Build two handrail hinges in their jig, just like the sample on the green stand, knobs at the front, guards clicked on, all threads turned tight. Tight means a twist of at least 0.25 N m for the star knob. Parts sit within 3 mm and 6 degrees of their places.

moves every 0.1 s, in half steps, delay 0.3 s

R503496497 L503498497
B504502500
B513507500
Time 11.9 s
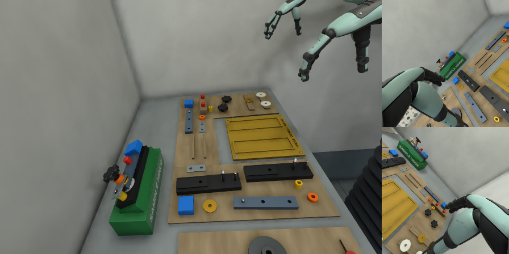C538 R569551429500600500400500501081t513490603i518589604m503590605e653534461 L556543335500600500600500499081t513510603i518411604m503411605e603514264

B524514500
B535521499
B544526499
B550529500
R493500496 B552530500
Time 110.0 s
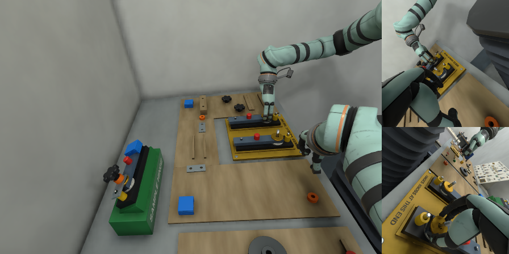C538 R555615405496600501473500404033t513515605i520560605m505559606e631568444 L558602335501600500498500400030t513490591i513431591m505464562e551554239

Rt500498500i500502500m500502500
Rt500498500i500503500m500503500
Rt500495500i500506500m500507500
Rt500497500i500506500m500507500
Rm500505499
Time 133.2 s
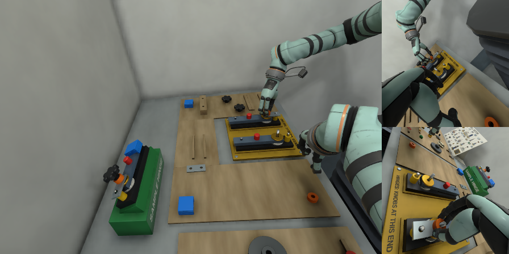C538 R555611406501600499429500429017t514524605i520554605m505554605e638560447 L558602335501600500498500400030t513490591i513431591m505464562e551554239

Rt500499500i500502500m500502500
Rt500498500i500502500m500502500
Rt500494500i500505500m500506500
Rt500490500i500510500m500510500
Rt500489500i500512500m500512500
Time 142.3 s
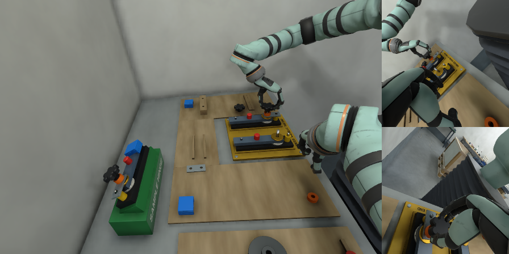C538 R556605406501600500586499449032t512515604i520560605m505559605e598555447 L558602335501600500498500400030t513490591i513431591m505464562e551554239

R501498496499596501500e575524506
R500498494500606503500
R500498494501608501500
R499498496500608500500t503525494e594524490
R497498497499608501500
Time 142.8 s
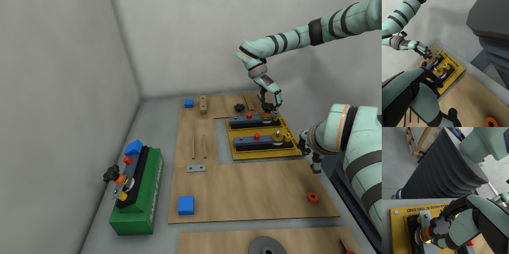C538 R556605405501600500549499413032t511515604i520560605m505559605e610559448 L558602335501600500498500400030t513490591i513431591m505464562e551554239

R497500497500608503500e588528476
R499500499501608501500e577530470
R499498499500608500500e566538462
R499498499500604503500t505525494
R500498500500584503500e531548454
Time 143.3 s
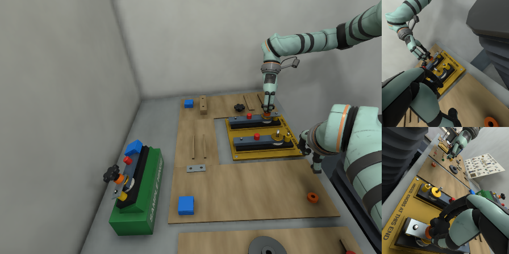C538 R556605404500600500451500413032t510515604i520560605m505559605e634564446 L558602335501600500498500400030t513490591i513431591m505464562e551554239

R500498500500562503500
R500498500500534500500
R501498499
hold
hold
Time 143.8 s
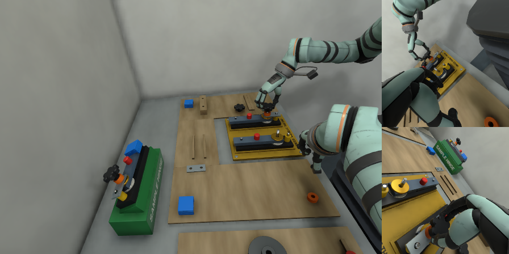C538 R555605405499600500402499478032t511515605i520560605m505559605e646575435 L558602335501600500498500400030t513490591i513431591m505464562e551554239

Rt502513498i500493499m500494498
Rt499500500i500499500m500499500
Rt500499500i500501500m500501500
Rt500499500i500502500m500502500
Rt500499500i500502500m500502500
Rt500498500i500503500m500503500
Rt501493500i500508500m500508500
Rt501490500i500511500m500512500
Rt501493500
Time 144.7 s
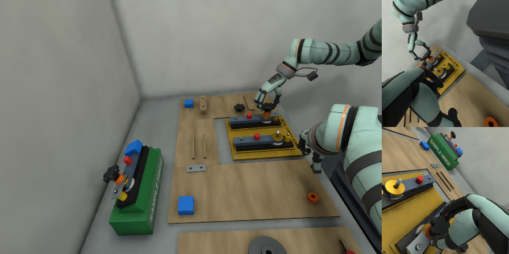C538 R555605405499600500401499483038t511512605i520563606m505562606e645576434 L558602335501600500498500400030t513490591i513431591m505464562e551554239

Rt501497500
Rt501500500
hold
R501496499500488500500
R501494499501468499500
R504494499501440499500e484456541
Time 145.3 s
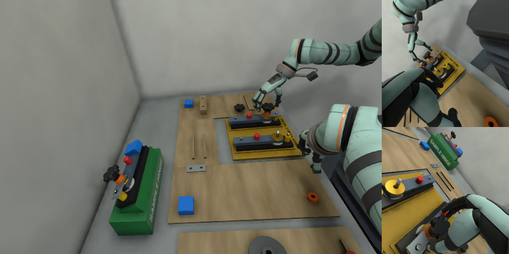C538 R555605405499600500401499483058t512504605i520574606m505574606e645576434 L558602335501600500498500400030t513490591i513431591m505464562e551554239

R504496499501412499500e468446547
R504498499500396500500e450450546
R503496497500394500500
R503496497499392499500e419470528
R504496499499392499500
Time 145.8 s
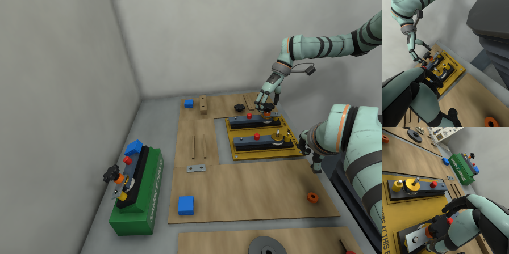C538 R555605405500600501418501443058t513504605i520574606m505574606e642567442 L558602335501600500498500400030t513490591i513431591m505464562e551554239

R504496499500392500500
R504494499500392500500e404484504
R504494501500390497500
R504496501501390499500
R503496500500392500500
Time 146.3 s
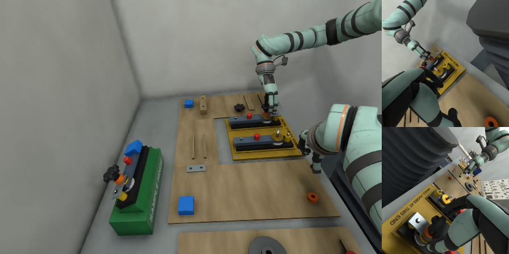C538 R556605405499600501505501400058t513504605i520574606m505574606e621559449 L558602335501600500498500400030t513490591i513431591m505464562e551554239

R503496500500392500500
R501496501503394500500e422462486
R500496500503394500500e425446489
R500496500501394499500e432442487
R501496501501394499500e444448485
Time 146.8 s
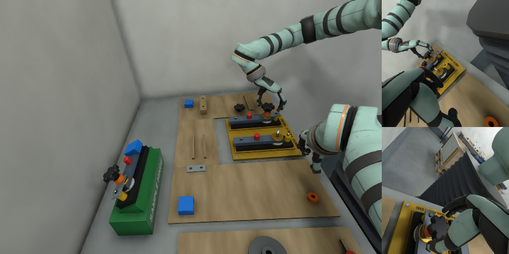C538 R556605405499600499589500454058t513504605i520574606m505574606e597554447 L558602335501600500498500400030t513490591i513431591m505464562e551554239

R501496501500394500500e456454486
R503496500500392500500e469468488
R503498500501406499500e482482493
R501498499501428499500
R501496499500454500500e500498500 L501498499
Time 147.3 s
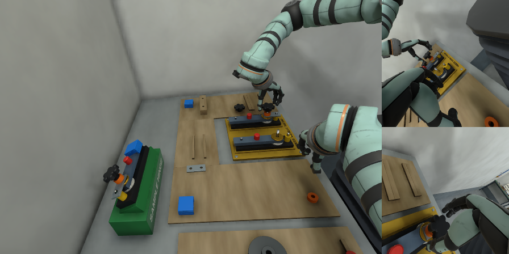C538 R556605406499600500585500552058t513504605i520574606m505574606e581540444 L558602335501600500498500400030t513490591i513431591m505464562e551554239

R501496499
R501498499500496500500
R501498499500500500500
hold
Re493494496
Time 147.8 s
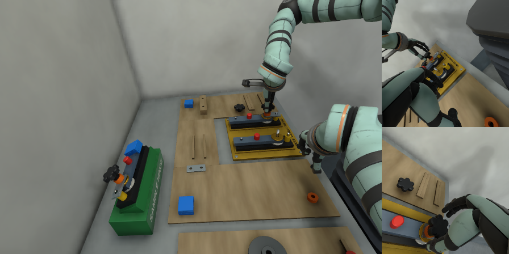C538 R556604406500600500543500590058t513504605i520574606m505574606e579537443 L558602335501600500498500400030t513490591i513431591m505464562e551554239

Re486478494
Re482468493
Re479462490
Re483470491
hold
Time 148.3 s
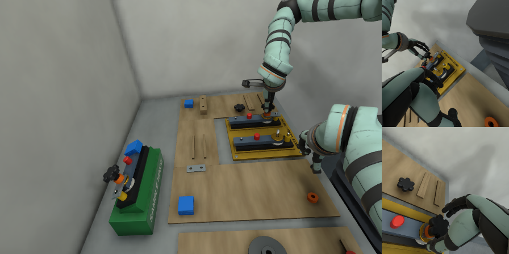C538 R556605406500600500543500590058t513504605i520574606m505574606e578535443 L558602335501600500498500400030t513490591i513431591m505464562e551554239

hold
Rt500499500i500501500m500499500
R501498499500498500500t500503500i500497500m500495500
R501498499500496500500
R501498499500496500500m500495500
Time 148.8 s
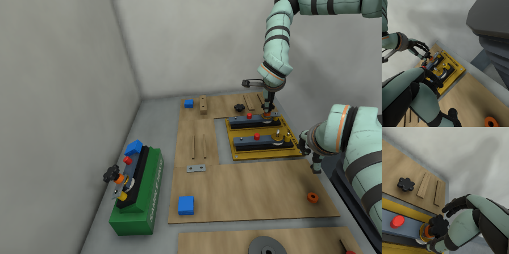C538 R556604406500600500543500590058t513504605i520574606m505574606e575529442 L558602335501600500498500400030t513490591i513431591m505464562e551554239

Rt500503500i500496500m500495500
R501496499500498500500t500503500i500496500m500494500
R503496500500496500500t500504500i500496500m500494500
Ri500495500m500494500
Rt500504500i500495500m500494500
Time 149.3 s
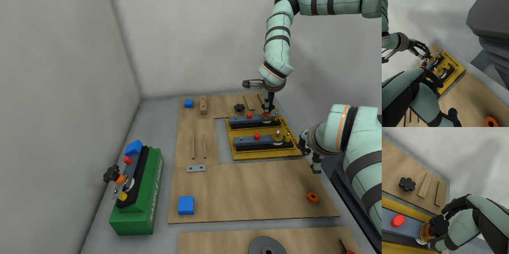C538 R555605406500600500540500591049t513507605i520570606m505567606e575529442 L558602335501600500498500400030t513490591i513431591m505464562e551554239

Rt500504500i500495500m500494500
R503498497500504500500t500504500i500494500m500499500
R501498496500522500500t500499500i500494500m500500499
R503498497500546500500i500494500
R503496497500574500500t501506499i500497499m500494498
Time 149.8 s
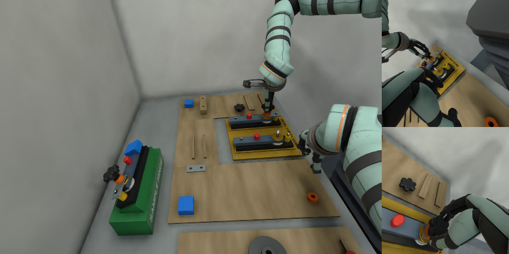C538 R556605407500600500539500592038t513511605i520563606m506561606e576529442 L558602335501600500498500400030t513490591i513431591m505464562e551554239

R503496497500596500500t502517497i499495498m499489497
R503496497500608500500t503526494i499491497m499485495
R503496497500610500500t504527494i499490497m499485495
R503496497500610500500i499489497m500484495
R503496497501610501500
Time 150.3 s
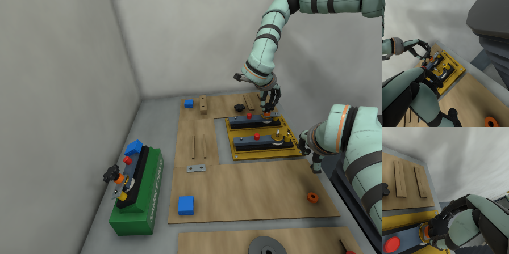C538 R556605406500600500586500551035t512512604i520559605m505561606e575527442 L558602335501600500498500400030t513490591i513431591m505464562e551554239

R503496497501610501500
R503496497500610500500m499486495
R503498497499608501500
R501498499499608501500
R501496499500610500500e562466518 Le500502500
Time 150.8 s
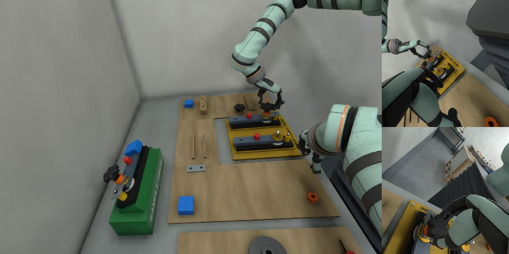C538 R556605405500600501587500451032t512514605i520557605m506559606e584524447 L558602335501600500498500400030t513490591i513431591m505464562e551554239

R501496499500610500500
R501496499500610500500
R503496500500606500500
R503496500501586501500
R504496499500562503500t506525494
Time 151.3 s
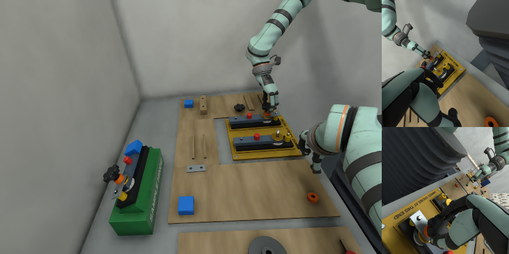C538 R555605405500600500503500400032t511514604i520557605m506560606e601517453 L558602335501600500498500400030t513490591i513431591m505464562e551554239

R506496497499534501500
hold
hold
hold
Rt504519496i499492498m499489496
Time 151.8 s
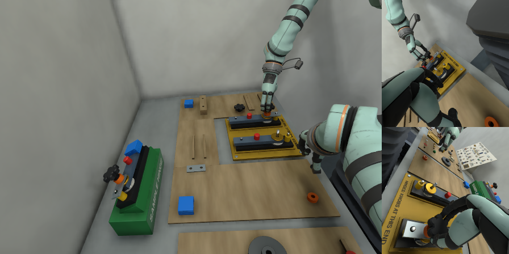C538 R555605405500600500446500416032t512514605i520557605m506560606e610511454 L558602335501600500498500400030t513490591i513431591m505464562e551554239

Rt501507499i500497499m500496499
Rt500499500i500501500m500501500
Rt500499500i500501500
Rt500498500i500501500m500501500
Rt501498500i500502500m500502500
Rt501495500i500507500m500507500
Rt502490500i500514500m500512499
Rt501492500
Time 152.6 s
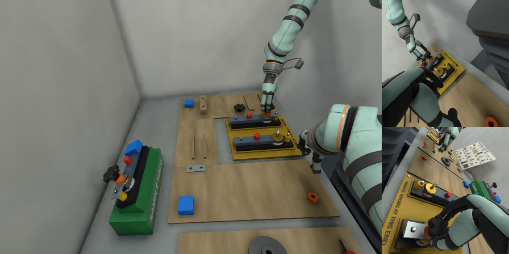C538 R555605405500600500446500416038t511511605i520560605m506562606e610511454 L558602335501600500498500400030t513490591i513431591m505464562e551554239

Rt500497500i500507500
Rt500501500m500502500
hold
R501496499500496500500
R503496497500478500500
R504496499500456500500
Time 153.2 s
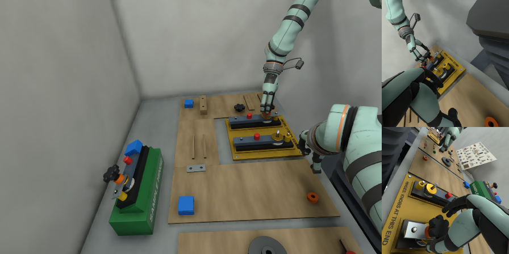C538 R555605405500600500446500416058t513503605i520574605m506574605e610511454 L558602335501600500498500400030t513490591i513431591m505464562e551554239

R504496499500430500500
R503496497500408500500e455528496
R504496499500398500500
R503496500500396500500
R503496500503396500500
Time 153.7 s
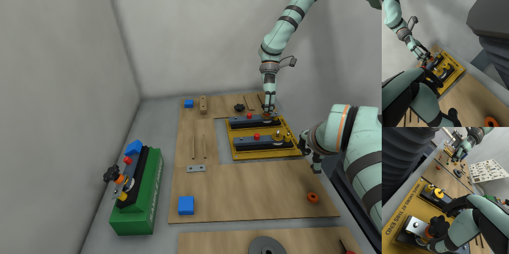C538 R556605405500600500476500403058t513504605i520574605m506575605e607513454 L558602335501600500498500400030t513490591i513431591m505464562e551554239

R503498500503398500500e435526479
R504498501503398500500
R503496500503396500500
R501498501503396500500
R501498501503398500500
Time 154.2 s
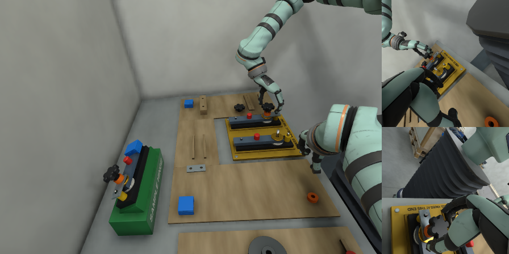C538 R556605405500600499567500426058t513504605i520574605m506575605e592522451 L558602335501600500498500400030t513490591i513431591m505464562e551554239

R501498501503398500500e455508474
R500496500501396501500
R500496500501396501500
R500496500501400501500
R500496500501420501500
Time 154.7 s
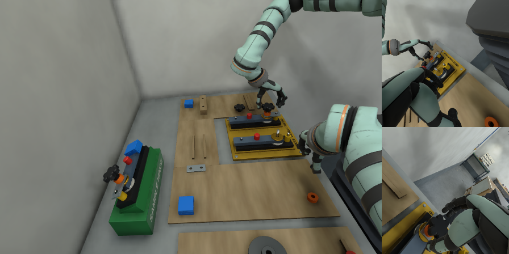C538 R556605406500600499599500515058t513504605i520574605m506575605e578526444 L558602335501600500498500400030t513490591i513431591m505464562e551554239

R500498500501444501500
R501498499503470500500
hold
R501496499500500500500
hold
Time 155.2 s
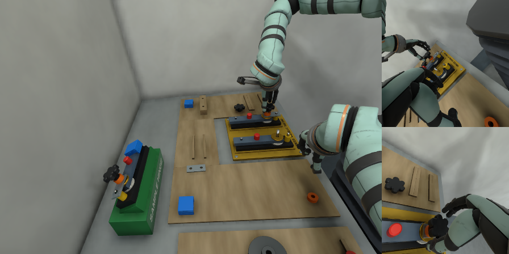C538 R556605407500600500557500582058t513504605i520574605m506575605e575528442 L558602335501600500498500400030t513490591i513431591m505464562e551554239

hold
R501498499500498500500t500502500i500497500m500497500
R503498500500494500500t500504500i500495500m500495500
R503498500500492500500t500504500i500495500m500495500
R501498499500492500500t500504500i500495500m500495500
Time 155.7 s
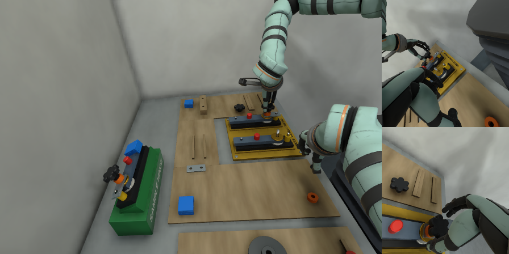C538 R556605406500600500553500585058t513504605i520574605m506575605e575528442 L558602335501600500498500400030t513490591i513431591m505464562e551554239

R501498499500494500500t500504500i500495500m500495500
R503498500500494500500t500504500i500495500m500495500
Rt500504500i500495500m500495500
R503496497501496501500t500504500i500495500m500495500
Rt500499500i500495500m500495500
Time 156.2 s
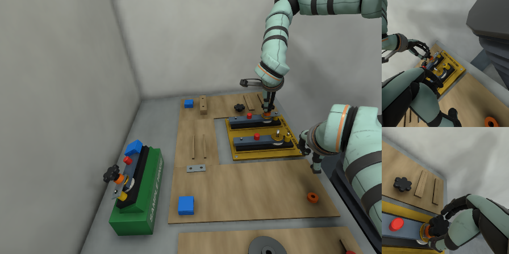C538 R556605407500600500548500588046t513509605i520567605m506568605e575529442 L558602335501600500498500400030t513490591i513431591m505464562e551554239

R501496499500502500500i500495500m500495500
R501496499500522500500t500505499i500498499m500498499
R503498497500546500500t501516498i499494499m500494498
R503498497500576500500t502525495i499491498m499491497
R503496497500598500500t502519497i499493499m499492498
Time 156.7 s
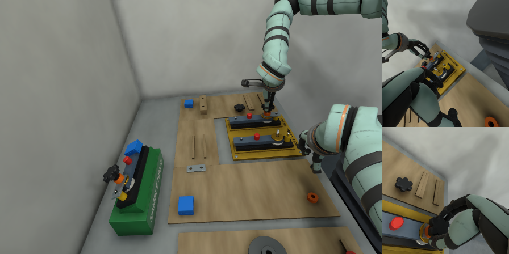C538 R556605407500600500546500589038t513511605i520561606m506561606e575529442 L558602335501600500498500400030t513490591i513431591m505464562e551554239

R504496499500608500500t503519496i499492498m499491497
R504496499500610500500t504521495i499490497m500490496
R503496497500610500500t504524494i499489497m500489496
R503496497501608501500
R503496497501608501500
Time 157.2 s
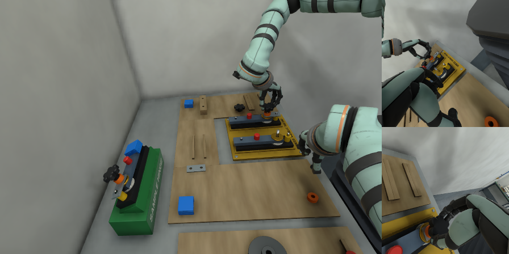C538 R556605406500600500594500535034t511514604i520560605m505561605e576526443 L558602335501600500498500400030t513490591i513431591m505464562e551554239

R501496496499610501500
R501496496499610501500
R501496499500610500500
R501496499500610500500
R501496499500610503500
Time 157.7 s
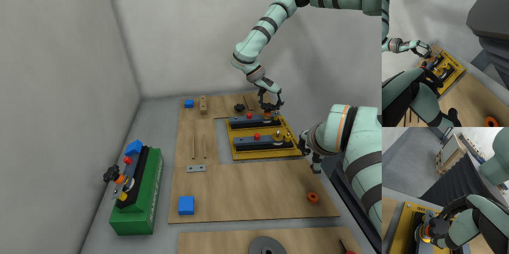C538 R556605405500600500578500437033t512515604i520560605m505561605e589523450 L558602335501600500498500400030t513490591i513431591m505464562e551554239

R501496499501610501500
R500498500501606501500
R501498501501586501500t505522494i498488497m499488496
R503496500499562501500
R503496497499534501500
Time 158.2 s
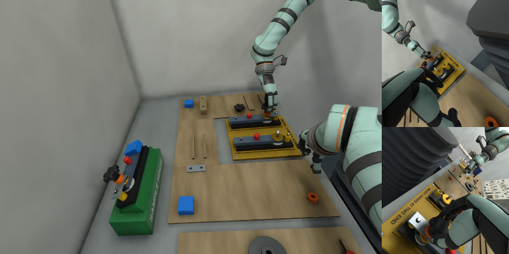C538 R556605405501600501485501401033t511515604i520560605m505561605e606515454 L558602335501600500498500400030t513490591i513431591m505464562e551554239

hold
hold
Rt502519496i499489498m500490497
Rt502516497i499491498m500492497
Rt501505499i500497499m500497499
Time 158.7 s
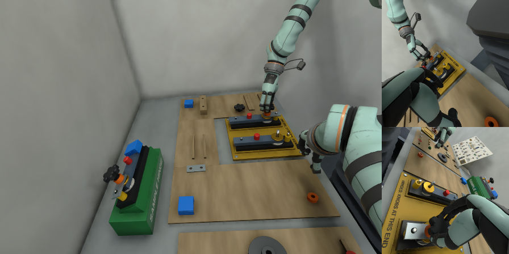C538 R555605405500600500440500420033t513515604i519561605m505561605e611511454 L558602335501600500498500400030t513490591i513431591m505464562e551554239

Rt501500500i500501500m500501500
Rt500499500i500501500m500501500
Rt500499500i500502500m500502500
Rt500498500i500502500m500502500
Rt501495500i500505500m500506500
Rt500491500i500510500m500510500
Rt500493500
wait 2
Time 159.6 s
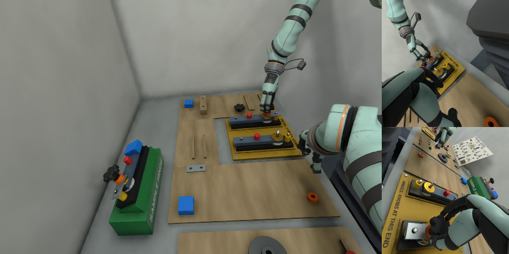C538 R555605405500600500440500420042t513511604i519565605m505565605e611510454 L558602335501600500498500400030t513490591i513431591m505464562e551554239

Ri501501500
R501496499500496500500
R503496500500478500500
R504496499500452500500
R503496497500424500500e469518499
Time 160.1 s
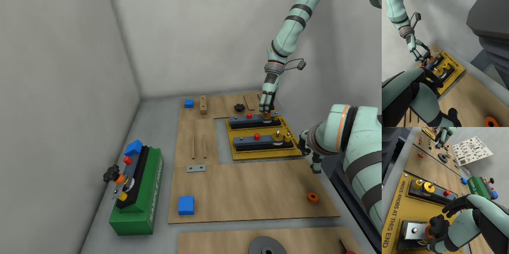C538 R555605405500600500441500419057t513504604i520574605m505574605e611510454 L558602335501600500498500400030t513490591i513431591m505464562e551554239

R503496497500402500500
R503496497500392500500
R504496499500390500500
R504498501501390499500e430536482
R504498501503388500500
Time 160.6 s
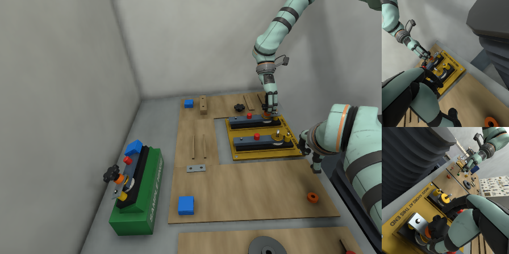C538 R556605405500600500502500400057t513504604i520574605m505574605e605515454 L558602335501600500498500400030t513490591i513431591m505464562e551554239

R503496500503388500500
R501498501503390500500e437520472
R501498504503390500500
R501496501503390500500
R501496501503390500500
